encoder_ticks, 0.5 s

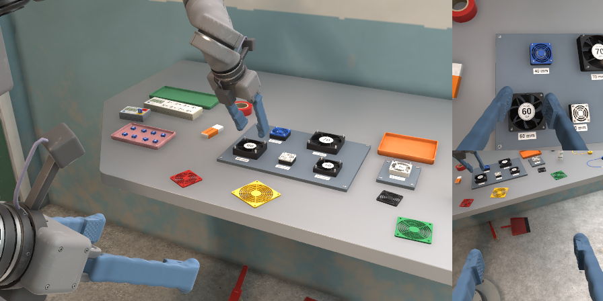R joints 37 65 -27 103 -92 79 -68, 546 -272 192, 31 75 -58, 93 -37 1, 124. L joints 109 40 -129 106 -134 95 105, 551 328 68, 19 44 -88, 91 -41 0, 43. Camera 747 -659 537, -22 86 -47, 97 24 -1
2472,2783,1746,3225,1001,2943,1270,124,3288,2498,582,3255,525,3131,3239,43

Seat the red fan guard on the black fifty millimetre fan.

2472,2783,1746,3226,1001,2943,1271,124,3278,2435,634,3428,532,3144,3350,36
